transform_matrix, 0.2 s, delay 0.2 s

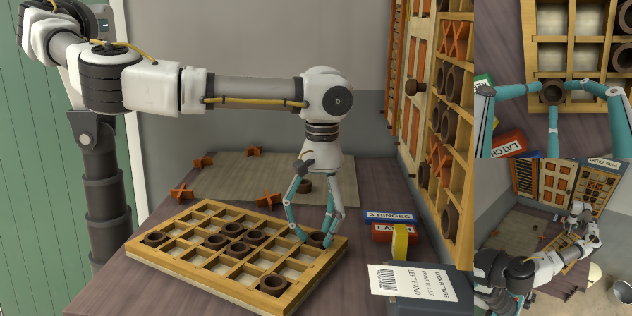R 636 -374 39, -1 0 -100, -53 85 1, 40, tips 0 -26 199, 23 13 199, -22 13 199. Base. Camera 600 -1120 458, -15 93 -32, 99 14 -4
matrix: -0.846 -0.533 -0.007 0.636 -0.533 0.846 0.005 -0.374 0.003 0.008 -1.000 0.039; gripper: 0.040; thumb: 0.000 -0.026 0.199; index: 0.023 0.013 0.199; middle: -0.022 0.013 0.199
base: 0.000 0.000 0.000

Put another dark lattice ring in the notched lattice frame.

matrix: -0.847 -0.532 -0.008 0.636 -0.532 0.847 0.004 -0.374 0.004 0.007 -1.000 0.039; gripper: 0.047; thumb: 0.000 -0.029 0.199; index: 0.026 0.014 0.199; middle: -0.025 0.015 0.199
